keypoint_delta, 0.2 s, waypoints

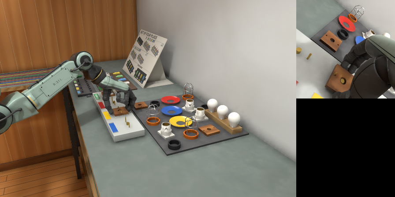R -133 460 972, 5 100 -2, 92 -4 39, 54, tips 20 19 148, 31 93 150, 8 92 150, -13 52 68. Base. Camera 512, -1 39 92, 100 3 0

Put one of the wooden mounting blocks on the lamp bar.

R500495500514499506487500494t501507499i500496500m500497499r500500500 B500500500
